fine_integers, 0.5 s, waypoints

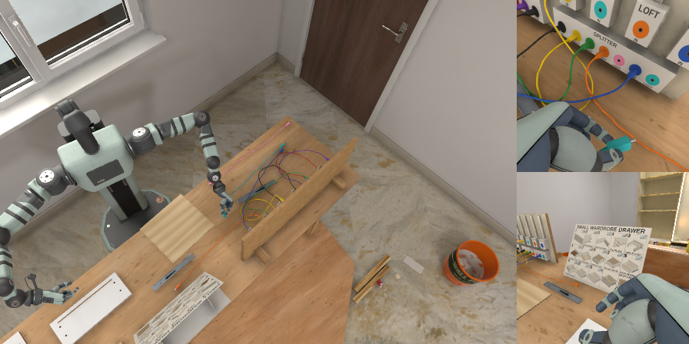R 496 -324 236, -31 72 -62, 91 41 1, 15, tips 12 20 105, 12 59 105, 5 37 62, -8 34 55. L 476 410 83, 55 -60 -58, -37 -80 48, 2, tips 14 -29 105, 14 -50 106, 6 -37 54, -8 -35 48. Base. Camera 1157 87 1892, -38 29 -88, 53 84 5
49623,-32422,23625,-12563,-19485,-6180,1545,1210,1988,10456,1227,5912,10544,549,3674,6196,-836,3367,5514,47647,40991,8252,23412,-2377,9094,168,1357,-2897,10460,1384,-4955,10562,553,-3695,5421,-826,-3500,4812,0,0,0

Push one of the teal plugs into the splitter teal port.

49616,-32438,23611,-12566,-19490,-6170,1527,1188,1995,10443,1212,5862,10527,541,3605,6263,-838,3366,5524,55996,42216,7015,23010,4751,9009,40,1611,-3804,10129,1489,-4115,10277,552,-3777,5346,-826,-3578,4734,28,0,-4
